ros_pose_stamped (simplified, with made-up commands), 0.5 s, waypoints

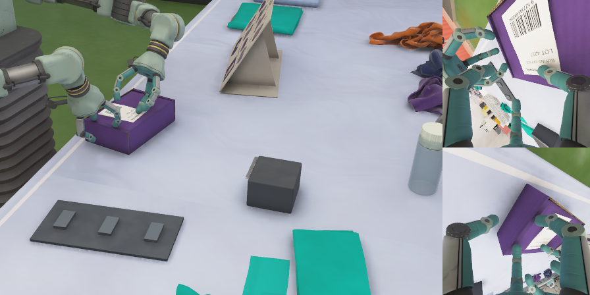R 531 -87 877, 4 43 -90, 8 90 44, 66, tips 0 -41 146, 36 22 146, -34 22 146. L 588 1 915, -9 -70 -71, -12 72 -69, 79, tips 0 47 146, 41 -24 147, -41 -24 146. Base. Camera 1358 -1267 1656, -32 80 -51, 92 39 3
right_pose: {position: {x: 0.5307, y: -0.0866, z: 0.8766}, orientation: {x: 0.041, y: 0.974, z: 0.224, w: 0.012}}
right_gripper: {position: 0.0663}
right_thumb: {thumb_x: 0.0000, thumb_y: -0.0407, thumb_z: 0.1465}
right_index: {index_x: 0.0358, index_y: 0.0223, index_z: 0.1458}
right_middle: {middle_x: -0.0344, middle_y: 0.0218, middle_z: 0.1457}
left_pose: {position: {x: 0.5878, y: 0.0015, z: 0.9153}, orientation: {x: 0.039, y: -0.924, z: 0.375, w: 0.065}}
left_gripper: {position: 0.0793}
left_thumb: {thumb_x: 0.0000, thumb_y: 0.0475, thumb_z: 0.1462}
left_index: {index_x: 0.0412, index_y: -0.0239, index_z: 0.1466}
left_middle: {middle_x: -0.0413, middle_y: -0.0239, middle_z: 0.1465}
base: {forward: 0.0000, left: 0.0000, turn_left: 0.000}

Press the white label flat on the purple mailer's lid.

right_pose: {position: {x: 0.5301, y: -0.0864, z: 0.8674}, orientation: {x: 0.041, y: 0.976, z: 0.215, w: 0.009}}
right_gripper: {position: 0.0639}
right_thumb: {thumb_x: 0.0000, thumb_y: -0.0409, thumb_z: 0.1463}
right_index: {index_x: 0.0339, index_y: 0.0170, index_z: 0.1472}
right_middle: {middle_x: -0.0367, middle_y: 0.0181, middle_z: 0.1479}
left_pose: {position: {x: 0.5621, y: 0.0109, z: 0.9108}, orientation: {x: 0.041, y: -0.923, z: 0.376, w: 0.067}}
left_gripper: {position: 0.0859}
left_thumb: {thumb_x: 0.0000, thumb_y: 0.0567, thumb_z: 0.1465}
left_index: {index_x: 0.0413, index_y: -0.0240, index_z: 0.1468}
left_middle: {middle_x: -0.0414, middle_y: -0.0240, middle_z: 0.1467}
base: {forward: 0.0000, left: 0.0001, turn_left: 0.000}
